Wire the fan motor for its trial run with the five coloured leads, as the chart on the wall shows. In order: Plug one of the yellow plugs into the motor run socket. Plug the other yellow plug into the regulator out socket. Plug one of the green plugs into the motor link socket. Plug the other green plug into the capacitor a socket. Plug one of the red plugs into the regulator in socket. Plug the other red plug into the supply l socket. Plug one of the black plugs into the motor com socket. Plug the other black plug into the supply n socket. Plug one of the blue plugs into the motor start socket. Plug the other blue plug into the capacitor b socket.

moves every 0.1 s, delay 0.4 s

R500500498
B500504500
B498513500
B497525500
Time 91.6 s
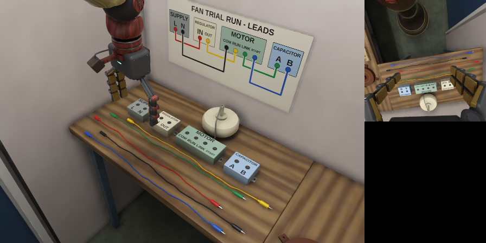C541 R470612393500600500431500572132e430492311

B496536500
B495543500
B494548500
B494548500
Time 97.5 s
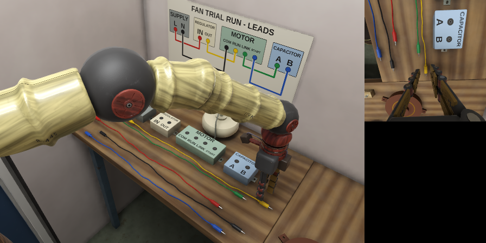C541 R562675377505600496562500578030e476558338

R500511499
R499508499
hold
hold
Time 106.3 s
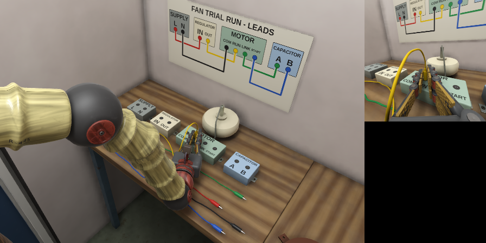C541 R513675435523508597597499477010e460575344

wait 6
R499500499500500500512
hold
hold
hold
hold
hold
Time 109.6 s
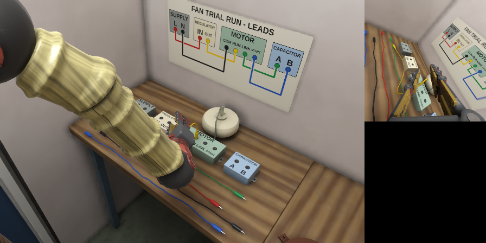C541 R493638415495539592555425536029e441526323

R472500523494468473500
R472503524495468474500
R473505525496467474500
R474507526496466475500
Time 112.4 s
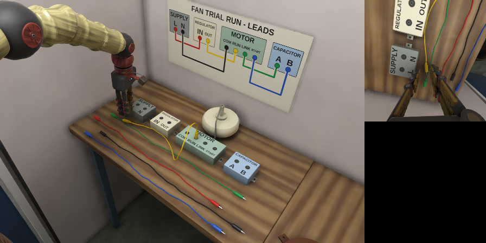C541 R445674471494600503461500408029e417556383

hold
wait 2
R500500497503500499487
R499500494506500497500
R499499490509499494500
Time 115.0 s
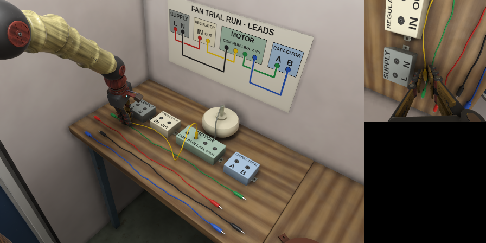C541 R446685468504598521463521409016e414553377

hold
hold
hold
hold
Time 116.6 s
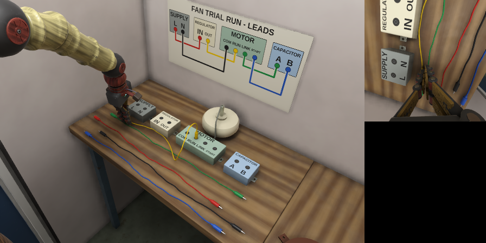C541 R445683467502598517459517410000e414552377

R501491502486504507500
R500492501486504507500
R500493501489503506500
R500495500492502504500
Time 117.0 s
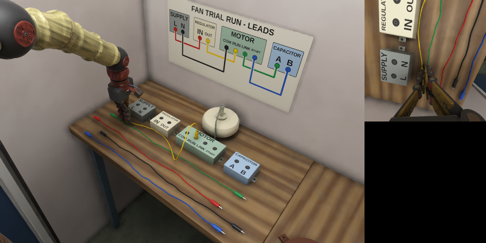C541 R445681468497600504455503411000e416556382

R500497499496502502500
hold
R499500498500500500500
hold
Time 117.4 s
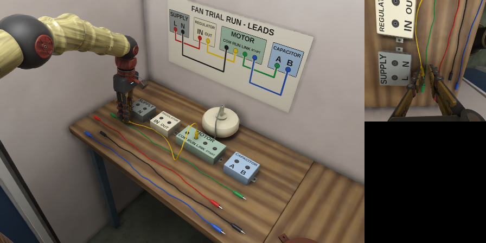C541 R445678469489599488451484414028e419566388

hold
R500500499
R500500499501500500493
R500501499503499498500
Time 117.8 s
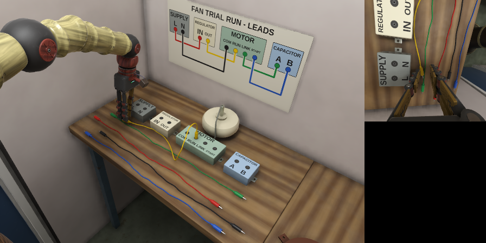C541 R445678469488598487451483415028e419567389

R501503499506498496500
R500505500510496493500
R501507500512495492500
R500506499511495493500
R501505499509497495500
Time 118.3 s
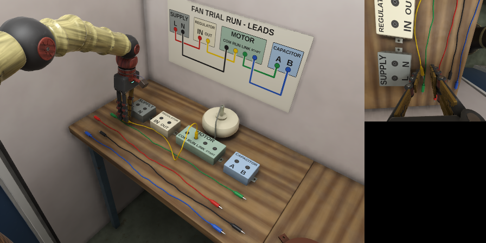C541 R445678469491599491452487413022e418564387

R500507499505498497500
R500509499
R500509499
R500506499501501500494
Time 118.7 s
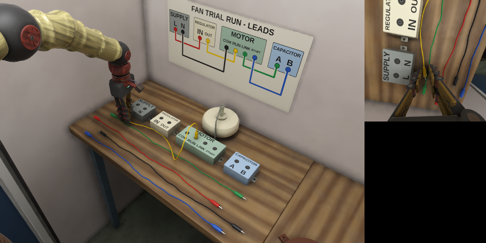C541 R445681469500600505457505410021e415556382

R501503500502504499500
R502501501502508499500
R503500502503510498500
R502500502503511498500
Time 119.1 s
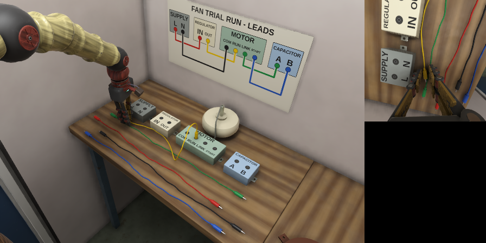C541 R445684469501600507457507410021e415558382

R501500501503508499500
R501501500502505500500
R501504499
R501505500501500501500
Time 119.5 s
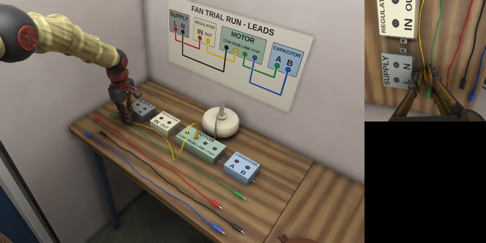C541 R446685470505599510446511417015e414557382

R500505499
hold
hold
R500502499500500500493
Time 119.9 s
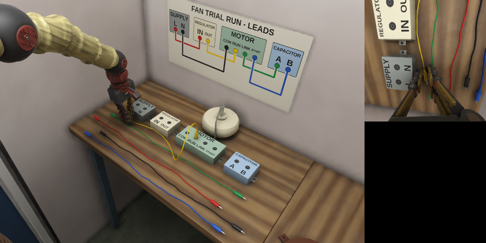C541 R446686471505599512442512419015e414558382

R500502499500500500485
hold
hold
hold
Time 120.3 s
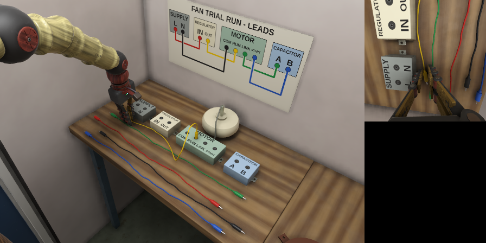C541 R446686471504599512443512419015e414558382

hold
hold
hold
hold
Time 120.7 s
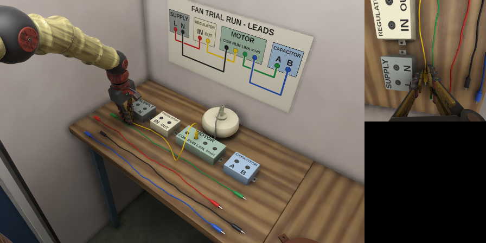C541 R446686471504599512443512419011e414558382

hold
R500499498
R501495498501501500500
R504487496503505498500
R508478494505510495500
R513471491508516491500
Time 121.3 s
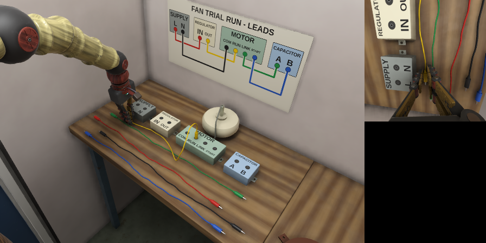C541 R446686471504599512443512419010e414558382

R516469488511520487500
R517471486511520483500
R516475487510519481500
R516478488508518478500
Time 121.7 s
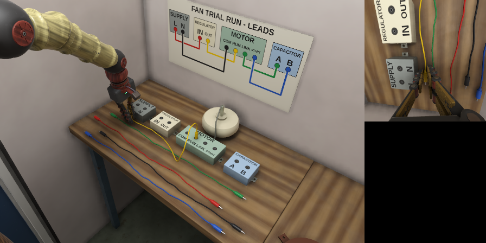C541 R449680470510598517436519426010e412549377

R517478488505517473500
R517478488501515469500
R517479489497512467500
R517482490492509466500
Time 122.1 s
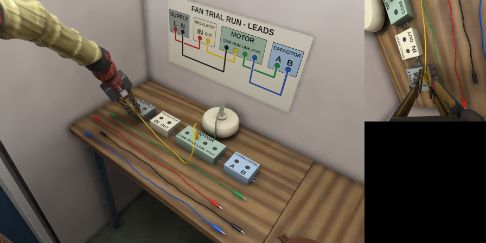C541 R456669465538589525426545451010e404543368

R518484490489506466500
R517486491486502467500
R517488491483498469500
R516490491480494471500
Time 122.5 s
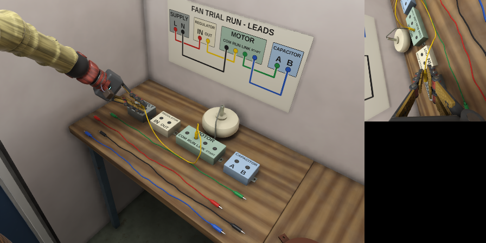C541 R463660460574565515443573463010e395553370

R516492491477491473500
R517494492475489477500
R516497494474488481500
R516500495472487485500
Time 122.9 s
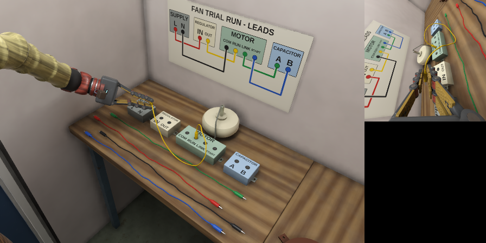C541 R470655457596529504477582448010e393567377

R515504497470487488500
R514509500469487491500
R512515503469488493500
R509520504472488495500
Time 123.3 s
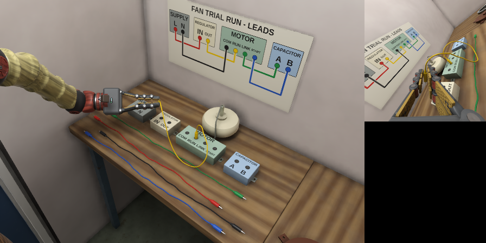C541 R477652455599502515511561421010e397573377

R507524505477489496500
R504523503484492497500
R502520502491495498500
R501514500
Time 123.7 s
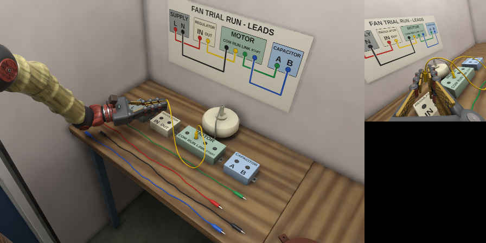C541 R482657456595500532532519407010e403572376

R500509499
R500504499
R500502499
R500500499
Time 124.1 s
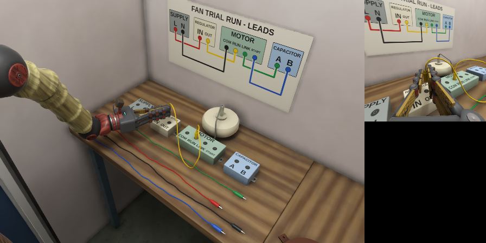C541 R484665458591503541541499409010e406575376

hold
hold
R500501498
R501503498
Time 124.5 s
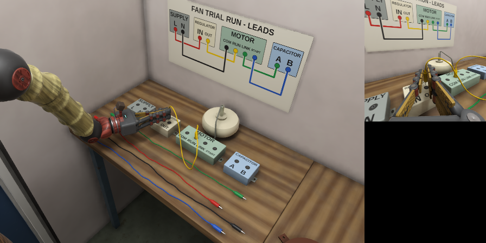C541 R484668458591503542542499409010e406577376

R501504498
R501504498
R500504498
R500505498
R500505499
R500504499
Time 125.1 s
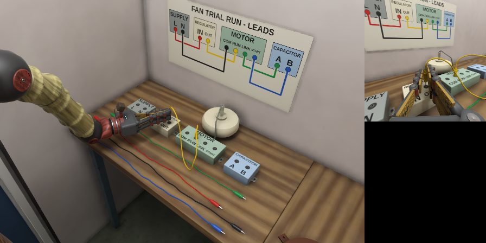C541 R484669458591503542542499409010e406578377

R500504499
R500505498
hold
hold
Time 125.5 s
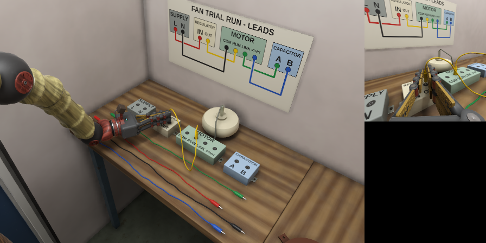C541 R485671458591503541541499409010e406580377

hold
R500505498
R499508498499500501500
R499512498
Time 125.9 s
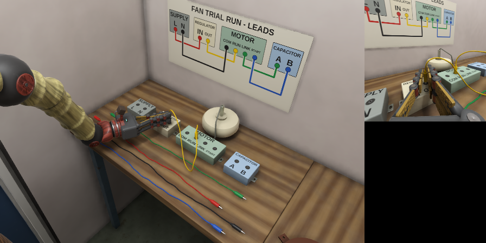C541 R485672458591503542542499409010e406581377

R499515497499499502500
R499517497499499503500
R499517497
R499518497
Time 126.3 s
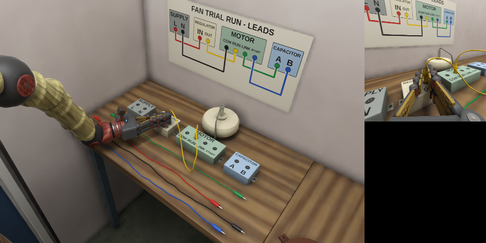C541 R484672458591503541541499409010e406582377

hold
hold
R498512496
hold
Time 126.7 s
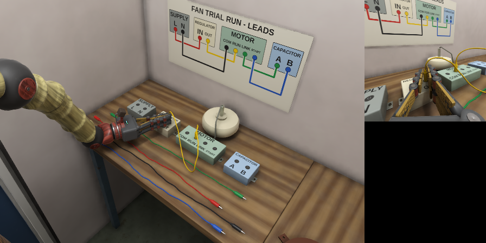C541 R485675458591502541541499409011e407585378

R498511496
R499507497499500502500
R499503498
R499500498500499501500
R499498498
hold
